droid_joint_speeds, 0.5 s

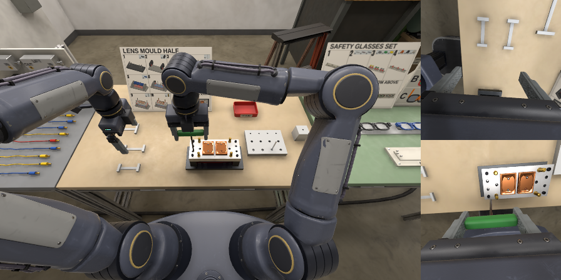R joints -10 46 60 88 -46 90 -104, 367 62 214, 0 0 -100, 3 -100 0, 83. L joints 0 6 -1 106 -21 70 -82, 388 279 187, 0 0 -100, 100 0 0, 110. Torso joints 512. Base. Head 0 55. Camera 45 1 655, 57 0 -82, 0 -100 0

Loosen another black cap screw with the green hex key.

[-0.01, -0.33, -0.36, 0.15, 0.29, -0.21, 1.84, 0.36, 0.00, 0.00, 0.00, 0.00, 0.00, -0.01, 0.00, 0.00, 0.003, 0.000, 0.000, 0.000, 0.00, 0.00]
